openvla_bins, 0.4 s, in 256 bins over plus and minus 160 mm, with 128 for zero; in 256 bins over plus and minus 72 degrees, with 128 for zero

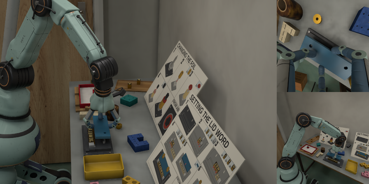R -139 119 1717, -9 79 61, 13 62 -78, 49, tips 0 -27 135, 33 14 139, -32 14 139. Base. Camera 901, 1 -91 -42

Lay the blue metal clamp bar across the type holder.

126 133 129 128 128 128 61 128 128 128 128 128 128 128 128 128 128 128 128
